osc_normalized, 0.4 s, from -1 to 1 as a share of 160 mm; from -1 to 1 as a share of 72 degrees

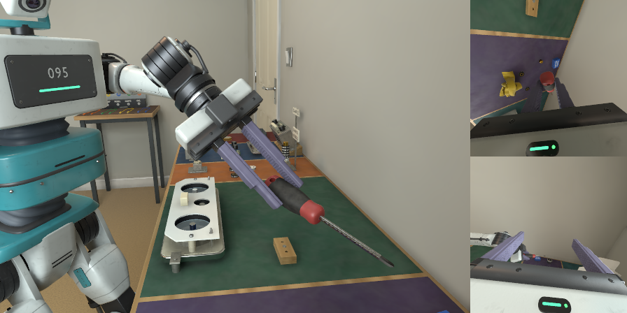R 428 -273 496, 91 41 -7, 42 -90 11, 128. L 642 -81 210, 71 -5 -70, 54 67 51, 32. Base. Camera 737 -504 395, -35 89 -29, 93 36 -3

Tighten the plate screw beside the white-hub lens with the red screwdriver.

[0.000, 0.000, 0.000, 0.000, 0.000, 0.000, -1.00, -0.372, -0.079, 0.200, 0.312, -0.001, -0.332, 1.00, 0.000, 0.000, 0.000]
